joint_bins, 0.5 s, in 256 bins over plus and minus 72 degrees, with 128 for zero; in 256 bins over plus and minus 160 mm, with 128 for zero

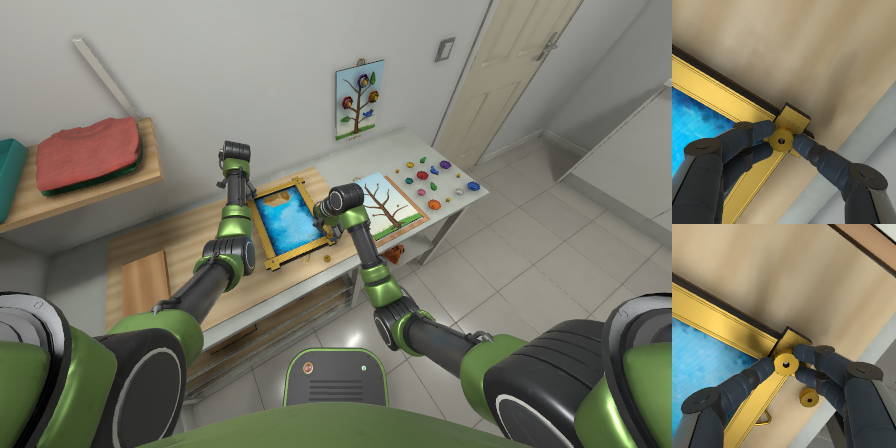R joints -24 18 102 23 -90 147, 536 27 853, -3 -5 -100, -44 -90 6, 17, tips 0 -17 145, 12 17 146, -12 17 145. L joints 9 42 64 -26 -78 -136, 727 365 853, -4 -4 -100, 59 80 -5, 17, tips 0 17 144, 12 -17 145, -12 -17 145. Torso joints 543. Base. Head 0 55. Camera 107 2 1538, 57 0 -82, 0 -100 0

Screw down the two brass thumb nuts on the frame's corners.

132 132 123 151 116 93 53 128 119 130 128 135 129 128 134 129 125 134 119 108 114 167 52 128 139 131 128 120 130 128 119 130 128 128 128 128 128 128
